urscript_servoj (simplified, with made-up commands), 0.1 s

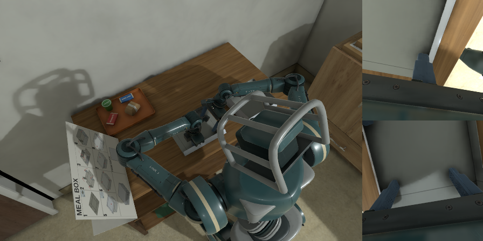R joints 78 42 -89 105 -88 63 -30, 443 -77 15, 1 43 -90, 100 -1 0, 100. L joints 95 25 -104 113 -90 78 -2, 370 55 25, 0 1 -100, -100 -1 0, 0. Torso joints 302. Base. Camera -115 317 1075, 51 -22 -83, -50 -86 -8
right: servoj([1.3660, 0.7391, -1.5504, 1.8271, -1.5280, 1.1010, -0.5285])
right: rq_move(23)
left: servoj([1.6593, 0.4417, -1.8132, 1.9785, -1.5779, 1.3657, -0.0341])
left: rq_move(255)
set_torso([0.302])
set_base([0.000, 0.000, 0.0000])

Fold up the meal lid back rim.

right: servoj([1.3576, 0.7355, -1.5608, 1.8259, -1.5439, 1.0948, -0.5329])
left: servoj([1.6678, 0.4483, -1.8075, 2.0287, -1.5733, 1.3727, 0.0088])
set_base([0.000, 0.000, 0.0002])
